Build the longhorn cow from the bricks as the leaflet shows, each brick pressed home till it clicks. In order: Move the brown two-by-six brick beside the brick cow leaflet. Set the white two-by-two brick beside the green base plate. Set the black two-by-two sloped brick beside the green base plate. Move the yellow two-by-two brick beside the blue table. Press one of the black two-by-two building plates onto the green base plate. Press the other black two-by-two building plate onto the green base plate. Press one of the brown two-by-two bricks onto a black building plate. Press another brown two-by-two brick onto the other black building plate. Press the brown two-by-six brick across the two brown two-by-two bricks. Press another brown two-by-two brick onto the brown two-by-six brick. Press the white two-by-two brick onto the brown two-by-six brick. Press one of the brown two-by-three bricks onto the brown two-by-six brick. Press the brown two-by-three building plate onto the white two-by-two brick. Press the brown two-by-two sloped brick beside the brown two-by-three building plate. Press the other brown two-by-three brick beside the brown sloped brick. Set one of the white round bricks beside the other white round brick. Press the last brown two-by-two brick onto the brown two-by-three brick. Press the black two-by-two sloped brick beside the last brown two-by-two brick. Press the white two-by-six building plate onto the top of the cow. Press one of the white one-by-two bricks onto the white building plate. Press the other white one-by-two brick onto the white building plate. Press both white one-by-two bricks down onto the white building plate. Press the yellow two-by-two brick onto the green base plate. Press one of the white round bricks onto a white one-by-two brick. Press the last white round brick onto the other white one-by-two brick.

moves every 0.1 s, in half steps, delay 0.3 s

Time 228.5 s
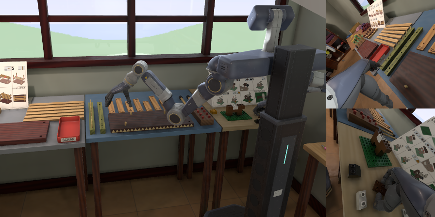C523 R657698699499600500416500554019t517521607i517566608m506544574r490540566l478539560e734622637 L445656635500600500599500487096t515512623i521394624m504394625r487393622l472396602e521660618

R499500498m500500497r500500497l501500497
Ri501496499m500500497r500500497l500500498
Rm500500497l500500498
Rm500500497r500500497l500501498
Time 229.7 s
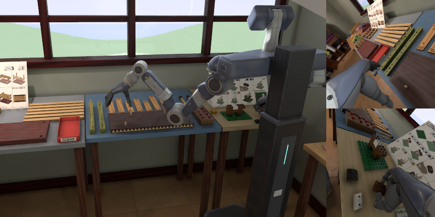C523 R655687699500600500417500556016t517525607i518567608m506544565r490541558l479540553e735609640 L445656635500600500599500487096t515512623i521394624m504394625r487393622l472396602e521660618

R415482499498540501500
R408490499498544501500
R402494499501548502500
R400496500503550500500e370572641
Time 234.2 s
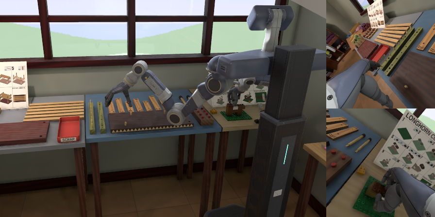C523 R607677699491599495481503598019t516523606i517570608m506543573r490541564l479539559e693640688 L445656635500600500599500487096t515512623i521394624m504394625r487393622l472396602e521660618

R503498498502498496500t500502500i500496500
R502500499503498495500t500503500i500495500
R502500499503498495500t500503500
R502500499502498496500t500503500i500495500e493490508
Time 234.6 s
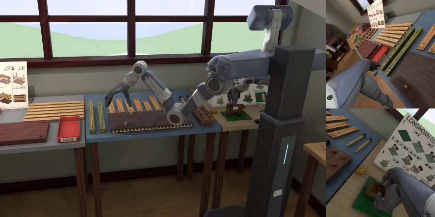C523 R607677698495600497480502598013t517526606i518565607m506543574r490540566l479539560e692639689 L445656635500600500599500487096t515512623i521394624m504394625r487393622l472396602e521660618

R503498498502498496500t500503500
R503498498502500496500t500503500i500497500
Rt500503500
R500500500502500499500t500503500i500499500
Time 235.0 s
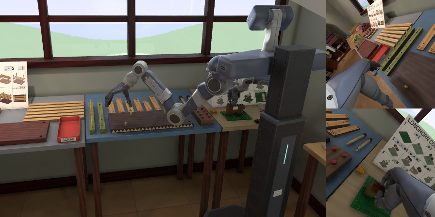C523 R607677698499600499478501598007t517530606i518561608m506543575r490541566l479539560e690637691 L445656635500600500599500487096t515512623i521394624m504394625r487393622l472396602e521660618

Rt500501499i500497499m500500499
Rt501504498i501494497m500500497r500500498l500500498
Rt501500500i500499500m500501500r500499500l501500500
R502500499t500503499i500498499m500500499r500500499l500500499
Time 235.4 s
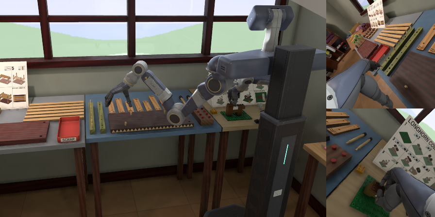C523 R607677698500600500478500598002t517534606i518559608m506543574r490541566l479539560e689637691 L445656635500600500599500487096t515512623i521394624m504394625r487393622l472396602e521660618

R502504499501500502500t499500501i499503501m500500502r500500501l500500501
R502508499
R502510499t500499501
R502512499i499503502
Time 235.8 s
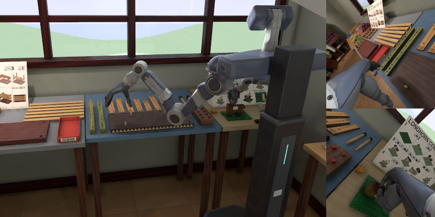C523 R607677699500600500478500598000t518536605i519556607m506544573r490540565l479539559e689637691 L445656635500600500599500487096t515512623i521394624m504394625r487393622l472396602e521660618

R502514499
R502518499t500498502i499503503
R502522499i499503503
R502522499t501498503
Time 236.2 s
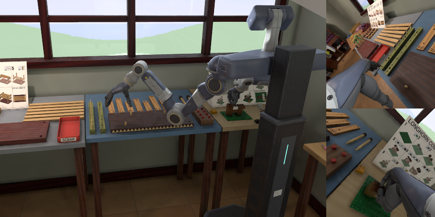C523 R607678698499600501478499598000t517536605i519557606m506543574r490540566l478539560e690637690 L445656634500600500599500487096t515512623i521394624m504394625r487393622l472396602e521660618

R502524499i499504504
R502526499t501498504i499505505
hold
Rt501497505i498506506
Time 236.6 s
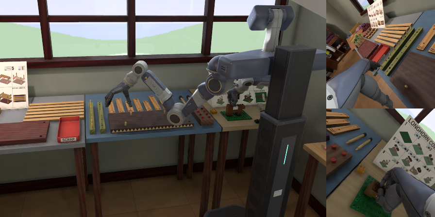C523 R607679699499600501478498598000t517536604i519557605m506543574r490540566l478539560e690638690 L445656634500600500599500487096t515512623i521394624m504394625r487393622l472396602e521660618

hold
Rt501497506
Ri498507507
Rt501496506
R502528499t502496506i498508507
R502526499t502492506i498511507
R502512499i498512506
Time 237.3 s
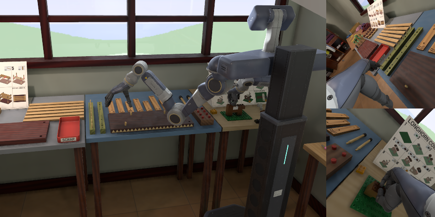C523 R607678698498600502478498598000t517537605i519557607m506543574r490540566l478539560e690638690 L445656634500600500599500487096t515512623i521394624m504394625r487393622l472396602e521660618

R502496499t502491506i497513506e492492506
R502478499t502491505e493484511
R503462498t501493502i499502500
R503454495t499501497i501494496
R502462496t498504496i501492496
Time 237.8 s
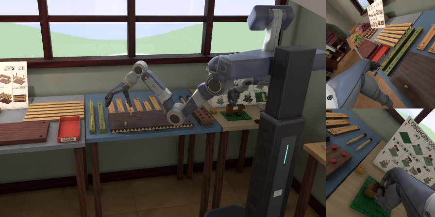C523 R607677699500600500478500598009t519531610i516568612m506543574r490540566l478539560e689636691 L444656635500600500599500487096t515512623i521394624m504394625r487393622l472396602e521661618

R502478499t498505497i501494497
Rt500503498
hold
Rt500501499
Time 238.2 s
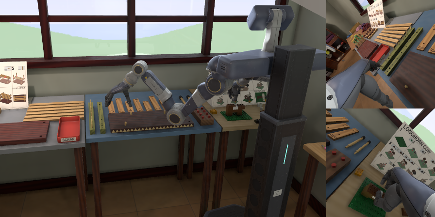C523 R607669698500600500478500598008t518530608i518563609m506543574r490540566l478539560e687634693 L445656635500600500599500487096t515512623i521394624m504394625r487393622l472396602e521660618

hold
hold
hold
R503502500
hold
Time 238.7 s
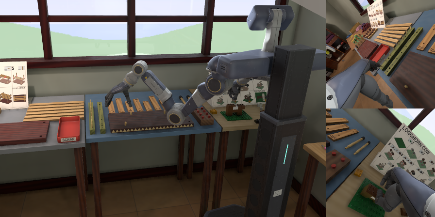C523 R607668698500600500478500598004t517533606i518561608m506543574r490540566l478539560e687634693 L445656635500600500599500487096t515512623i521394624m504394625r487393622l472396602e521660618

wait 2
Rt500499502i500501502
Rt501493509i498510511
Rt501480517i497526517
Rt498463515i497535512
Rt499467508i500529504
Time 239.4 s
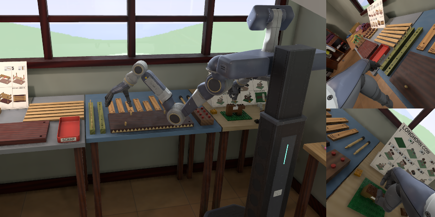C523 R608669699500600500478500598008t518531609i517564613m506543574r490540566l478539560e688634693 L445656635500600500599500487096t515512623i521394624m504394625r487393622l472396602e521660618

Rt498476500
Rt499489498i501508498
Rt498494499
hold
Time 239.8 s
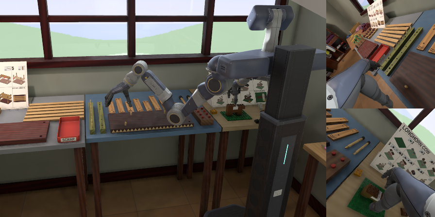C523 R608669699500600500478500598065t517493624i515602625m506543574r490540566l478539560e688634693 L445656635500600500599500487096t515512623i521394624m504394625r487393622l472396602e521660618

Ri500501500
hold
hold
R508482501500506500500t501501501i500498501
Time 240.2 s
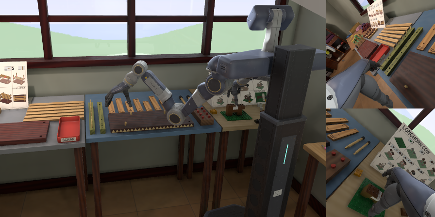C523 R608669699500600500478500598073t515487623i515606623m506543574r490540566l478539560e688634693 L445656635500600500599500487096t515512623i521394624m504394625r487393622l472396602e521660618

R517470502500512500500t501504501i500496501
R529482505500518500500t500508502i500494502m500500499e508490501
R540500509500526500500t500504501m499500500e520484499
R547508511500530500500m499500500e523476497
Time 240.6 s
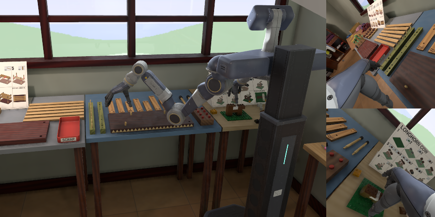C523 R609665699500600500483500599069t515489623i515604624m506543574r490540566l478539560e687633693 L445656635500600500599500487096t515512623i521394624m504394625r487393622l472396602e521660618

R547510511500530500500t500503500i500496500m500500501e526472497
R547512511500532500500t500509502i500493502m501500499l501500499e526472497
R547512511502532499500t500502500i500500499m501500500l501500500e524472499
R547512511502530499500t500503500i500498500e520472497
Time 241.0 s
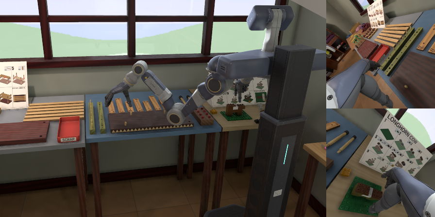C523 R619667701500600500504500600062t515494625i515598626m506543574r490540566l478539560e693628693 L445656635500600500599500487096t515512623i521394624m504394625r487393622l472396602e521660618

R547512511500530500500t500513501i500486501m500500498r500500498l500501498e523472494
R546512510500530500500t499501499i499501498m499500500r500500501l500501500e519470495
R546512510500530500500t500499499i500502497m500500501r500500501l500500501e516470495
R546512512500532500500t500497499i500505497e516472495
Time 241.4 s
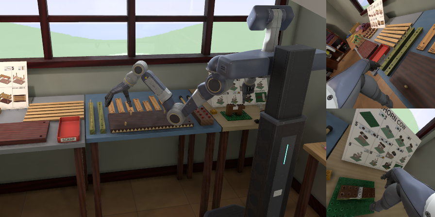C523 R629669704500600501528499596049t515502626i516588628m507543574r490540565l479539559e698622692 L445656635500600500599500487096t515512623i521394624m504394625r487393622l472396602e521660618

R546512512500532500500t500502500i500496499e513472494
R547512511499530498500t500503500e515472493
R546510510499530498500t500507500i500496500e518472494
R546510510500530500500t500502500i500496500e517472492
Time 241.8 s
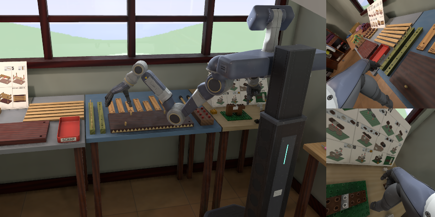C523 R639672707500600501550500586049t515503625i515589626m507543575r490540566l479539560e702616690 L445656635500600500599500487096t515512623i521394624m504394625r487393622l472396602e521660618

R547512511500530500500t500506500i500496500e514470492
R547512511500530500500t500502500i500496500e512466493
R546512510500532500500t500506500i500495500e508470494
R546510510500532500500t500502500i500495500e513490490
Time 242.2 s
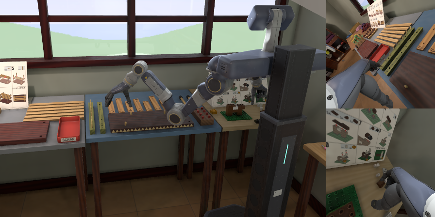C523 R649675710500600500569500572041t515507625i515583626m507543575r490540566l479539560e706609688 L445656635500600500599500487096t515512623i521394624m504394625r487393622l472396602e521660618

R546512512500530500500t500506500i500495500e516506488
R544520511500528500500t500502499i500495499m500500499
R540524509502526499500t500514498i501485497m500500497r500500497l500500498
R527526505502516499500t500504500i500499500m499500500r500500499l500500499
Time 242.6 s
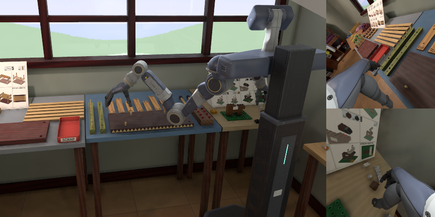C523 R659678712500600500584500554033t515512625i515577626m507543575r490540566l479539560e710606685 L445656635500600500599500487096t515512623i521394624m504394625r487393622l472396602e521660618

R511524501500508500500t500502500i500499500m500500501
R502514499i499506501r500500501l500500501
R499504498r500500501
hold
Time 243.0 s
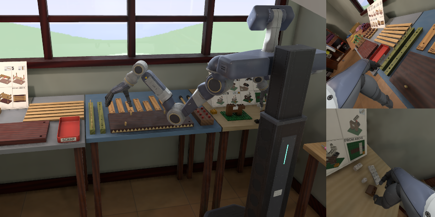C523 R665684714500600500591500542023t515520624i515572625m506543574r490540565l478539559e712610684 L445656635500600500599500487096t515512623i521394624m504394625r487393622l472396602e521660618

R502500499
hold
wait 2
R500512500
R500524503
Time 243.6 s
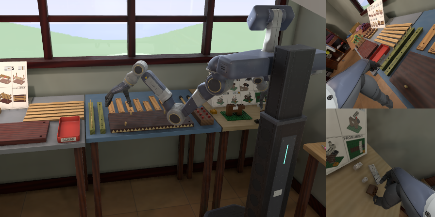C523 R665685714500600500591500542025t515519624i515574625m507543574r490540566l478539560e711611684 L445656635500600500599500487096t515512623i521394624m504394625r487393622l472396602e521661618

R501526502e492506506
R503522500e495506504
R500520500500498500500e497510502
R500518497
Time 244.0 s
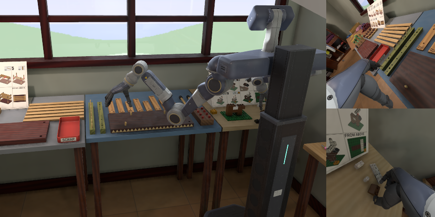C523 R665689715500600500591500542025t515519624i515574625m507543574r490540566l478539560e711613684 L445656635500600500599500487096t515512623i521394624m504394625r487393622l472396602e521660618

R502510499
hold
hold
Rt500504500i500497500
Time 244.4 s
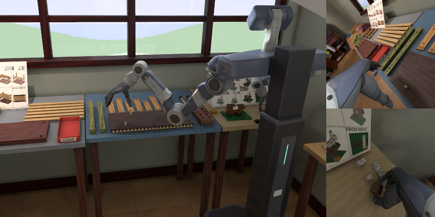C523 R665693715500600500591500542025t515519624i515574625m507543574r490540566l478539560e710614685 L445656635500600500599500487096t515512623i521394624m504394625r487393622l472396602e521661618

Rt500512500i500489500
Rt500509500i500491500
Rt500506499i501494499m500500499r500500499l501500499
Rt501513496i502487496m500500497r500500497l501500497
Rt502522493i504479493
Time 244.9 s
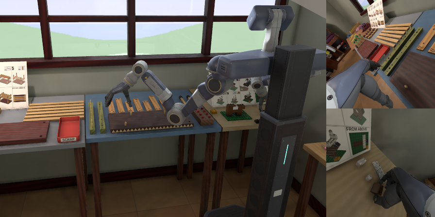C523 R665693715500600500591500542016t515525624i515569625m507543574r490540566l478539560e710614684 L445656635500600500599500487096t515512623i521394624m504394625r487393622l472396602e521660618

Rt502523493i503479493m500500497r500500497l501500497
Rt502523493i503478493m500500497r500500497l501500498
Rm500500497l501500498
Rm500500497r500500497l500500498
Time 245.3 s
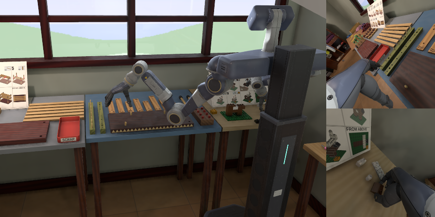C523 R665693715500600500591500542014t515527624i516567625m507544572r490540563l479539557e710614684 L445656635500600500599500487096t515512623i521394624m504394625r487393622l472396602e521660618

Rm500500497l500500498
R500496497
R499482498m500500497r500501498l500501498
R496468498500496500500
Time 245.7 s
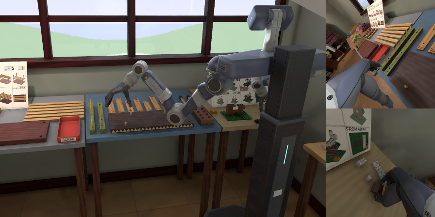C523 R665693715500600500591500542014t515527624i515567625m507544568r490540560l479539554e710614684 L445656635500600500599500487096t515512623i521394624m504394625r487393622l472396602e521660618

R484466492500486500500
R470468488500474500500m500501498r499501499l500501499
R455466485500462500500e486472514
R444462481500454500500e479466519
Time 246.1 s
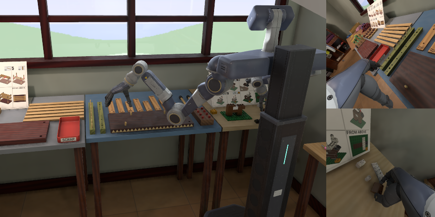C523 R664688715500600500589500545014t515527624i515567625m507544564r491541558l479540552e710612685 L445656635500600500599500487096t515512623i521394624m504394625r487393622l472396602e521660618

R440460479500452500500t503523493r500501499l500501499e478466517
R438458480501450502500
R438456480501448502500
R440458479500448500500
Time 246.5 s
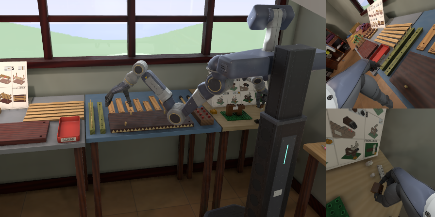C523 R653680711501600500572500569014t515527624i515567625m507545563r490541557l478541551e707605688 L445656635500600500599500487096t515512623i521394624m504394625r487393622l472396602e521661618

R440458479500450500500e485468510
R439458477501450502500e481466508
R437458478501448502500e488470504
R440460479498450501500e491476502
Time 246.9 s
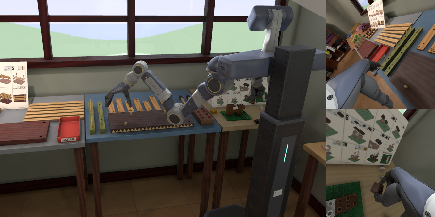C523 R639671707500600501539499592014t516527624i515568625m507545563r490542556l478542551e703598690 L445656635500600500599500487096t515512623i521394624m504394625r487393622l472396602e521661618

R445474482498454501500e487484503
R452492484501458502500
R464524487501470502500
R480550491500482500500
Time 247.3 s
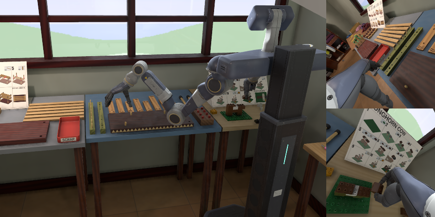C523 R625662702500600501502499600014t516527624i515568625m507545563r490542556l478542551e700593691 L445656635500600500599500487096t515512623i521394624m504394625r487393622l472396602e521660618

R491546495
R499528498500498503500
R502514499
R503506498500500500500e498498501
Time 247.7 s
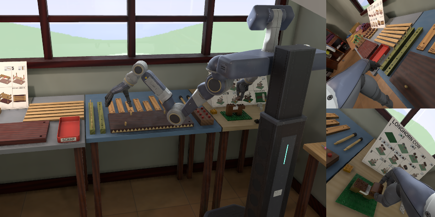C523 R618669700500600501481499598014t516527624i515568625m507545563r490542556l478542551e697598694 L445656635500600500599500487096t515512623i521394624m504394625r487393622l472396602e521660618

hold
R502500499
hold
R502500499
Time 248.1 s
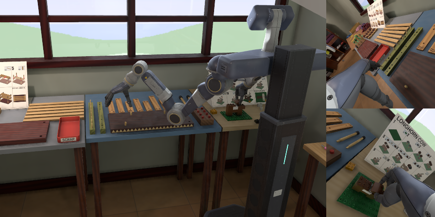C523 R618672700499600501481499598014t516527624i515568625m507545563r490542556l478542551e697599694 L445656635500600500599500487096t515512623i521394624m504394625r487393622l472396602e521660618

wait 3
R499504498500498500500
R497508500502496499500
R499508498502496499500
R500506500500498500500
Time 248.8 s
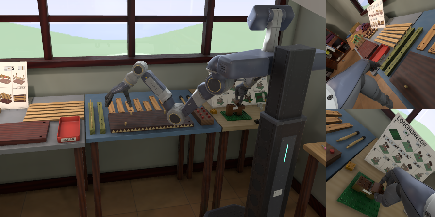C523 R618672700499600501480499598014t516527624i515568625m507545563r490542556l478542551e697599694 L445656635500600500599500487096t515512623i521394624m504394625r487393622l472396602e521660618

R502504499
R503504498
R502504499
R502504499
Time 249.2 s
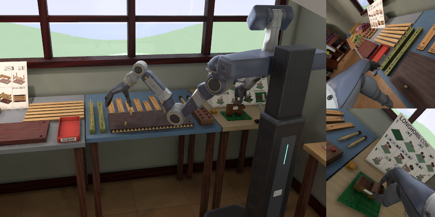C523 R618674700500600501478499598014t516527624i515568625m507545563r490542556l478542551e696600694 L445656635500600500599500487096t515512623i521394624m504394625r487393622l472396602e521660618

R502506499
R502512499
R502516499
R502516499
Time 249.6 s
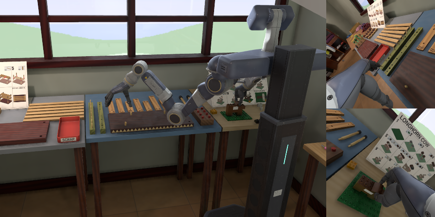C523 R618675700500600501479499598014t516527624i515568625m507545563r490542556l478542551e696601694 L445656635500600500599500487096t515512623i521394624m504394625r487393622l472396602e521660618

R502514499
hold
hold
hold
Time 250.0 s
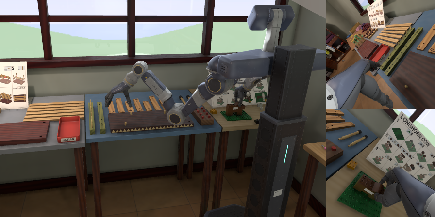C523 R618676700500600502479498598014t515527624i515567625m507545563r490542556l478542551e696602695 L445656634500600500599500487096t515512623i521394624m504394625r487393622l472396602e521660618

hold
R502506499
R502500499t502517495i503483495r500501500
Rt501506499i501494499
Rt500499500i500501500r500499500
Rt500498500i500502500r500499500
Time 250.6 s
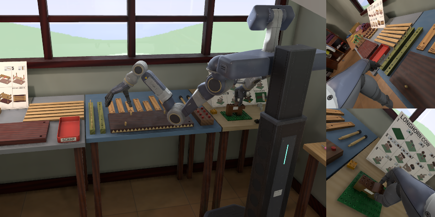C523 R618675700500600501479499598014t515527624i515567625m507545563r490542556l478542551e696602695 L445656635500600500599500487096t515512623i521394624m504394625r487393622l472396602e521660618

Rt500497500i500503500
R502500499t500496500i500504500
Rt500495500i500505500m500499505r500500503l500498504
Ri500503500m500498507r500499504l500499503
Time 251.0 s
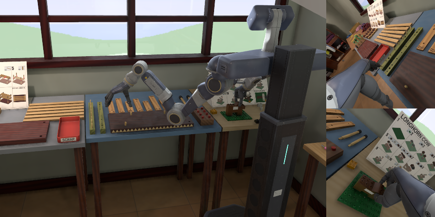C523 R618676700500600501479499598018t515524624i515570625m507545563r490542556l478542551e696602695 L445656635500600500599500487096t515512623i521394624m504394625r487393622l472396602e521660618

Rm500498507r500499507l501498505
Rm499500506
R502496499m499501504r500500504l500500502
R502484499m500501503l500500502e499484498
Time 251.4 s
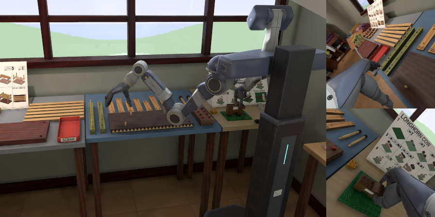C523 R618676700500600501479499598024t515519624i515574625m507543569r490541561l478540554e696602695 L445656635500600500599500487096t515512623i521394624m504394625r487393622l472396602e521660618

R502468499r500500502e502472496
R502456499l500500502e502470493
R502452499l500500502e507470492
R500462497e505476493
